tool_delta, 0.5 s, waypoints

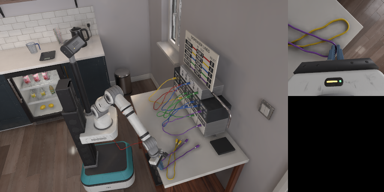R 45 1197 741, 31 94 -16, -46 0 -89, 5. Base. Camera 1997, -4 63 78, 100 6 0

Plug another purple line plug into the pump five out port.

R500500500500500500521 B500500500
